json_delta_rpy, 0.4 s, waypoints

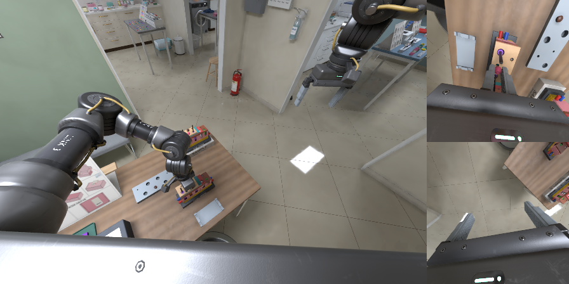R 560 -338 1315, 0 0 -100, 0 100 0, 110. L 377 138 965, 0 0 -100, 79 61 0, 14. Base. Camera 126 2 1621, 62 3 -78, 4 -100 0

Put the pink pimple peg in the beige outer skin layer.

{"right": {"position": {"x": 0.4, "y": 0.8, "z": 0.2}}, "left": {"position": {"x": -0.8, "y": -0.1, "z": -3.2}, "rotation": {"roll": -0.4, "pitch": -0.2, "yaw": -0.2}, "grip": 0.00}, "base": {"forward": 0.0, "left": 0.1, "turn_left": 0.0}}
